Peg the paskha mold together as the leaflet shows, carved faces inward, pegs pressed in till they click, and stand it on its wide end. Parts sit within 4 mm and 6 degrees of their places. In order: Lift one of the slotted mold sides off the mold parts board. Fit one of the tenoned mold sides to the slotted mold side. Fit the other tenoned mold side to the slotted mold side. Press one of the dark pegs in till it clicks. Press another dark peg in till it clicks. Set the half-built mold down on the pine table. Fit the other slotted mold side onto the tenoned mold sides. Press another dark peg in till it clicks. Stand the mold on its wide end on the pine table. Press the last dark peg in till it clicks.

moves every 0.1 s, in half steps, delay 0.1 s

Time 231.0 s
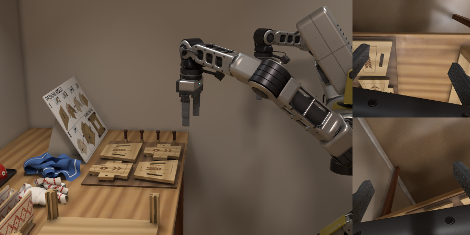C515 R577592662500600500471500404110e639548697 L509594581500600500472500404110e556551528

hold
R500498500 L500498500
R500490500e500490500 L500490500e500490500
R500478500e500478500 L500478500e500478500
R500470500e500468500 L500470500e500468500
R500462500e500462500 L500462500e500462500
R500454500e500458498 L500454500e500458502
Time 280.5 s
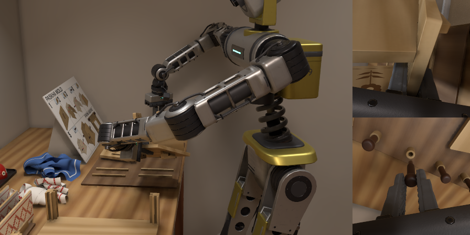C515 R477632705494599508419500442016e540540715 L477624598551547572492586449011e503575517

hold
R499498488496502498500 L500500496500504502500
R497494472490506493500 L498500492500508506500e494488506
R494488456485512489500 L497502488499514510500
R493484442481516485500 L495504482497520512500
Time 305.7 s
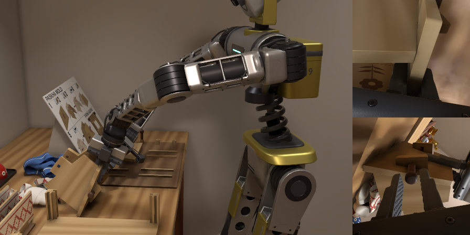C515 R440640596478522405570435469024e493576677 L435638569461592502592539494011e495552518

R502498508498500500500
hold
hold
R500500500500500500476
hold
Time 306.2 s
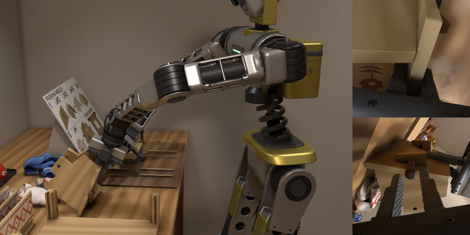C515 R441639598478520405570435470024e494576679 L435638569461592502592539494011e495552518

hold
hold
hold
R498502496
R497502490
R497504486
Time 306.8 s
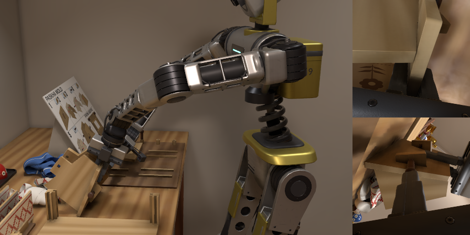C515 R440639598478520405570435470000e494577679 L435638569461592502592539494011e495552518

R497504484
R497504482
R497502482
R497500480
R499500478
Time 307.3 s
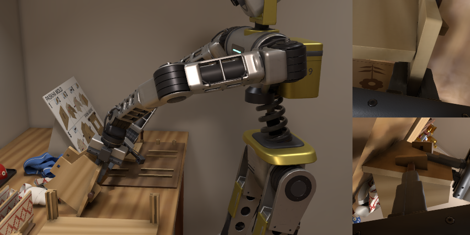C515 R440640595478521405570435470000e493578676 L435638568461592502592539494011e496552518

R499500478498500500500
R499500480
R499498482
hold
R499498484
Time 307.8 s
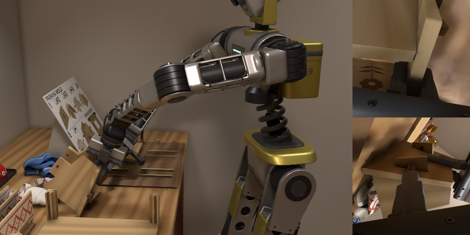C515 R440641593477521405570435469000e493578675 L435638567460592502592540495011e496552518

hold
hold
R499498488
R498498498
R500496508
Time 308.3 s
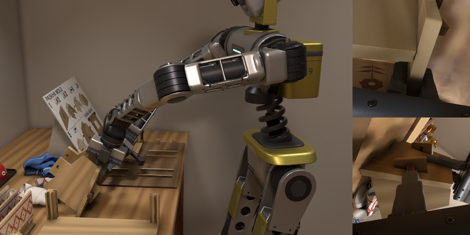C515 R440640592478520405570435470000e493578675 L435638567460592501592540495011e496552518

R501496516
R501498514
hold
R500502498
R498502492
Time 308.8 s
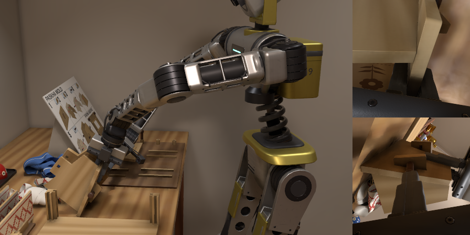C515 R440640595478520405570435470000e494578676 L435638568460592502592540495011e495552518

R499502486
R499502486e493498490
R499500484
R497498482
R497498482
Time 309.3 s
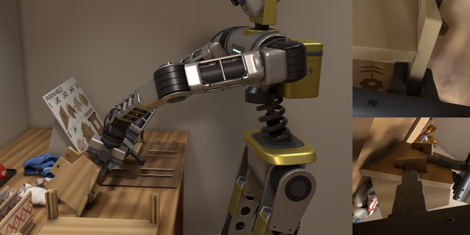C515 R440641593478520405570435470000e493578675 L435638568460592501592540495011e496552518

R499498484
R499498484
hold
R497500486
hold
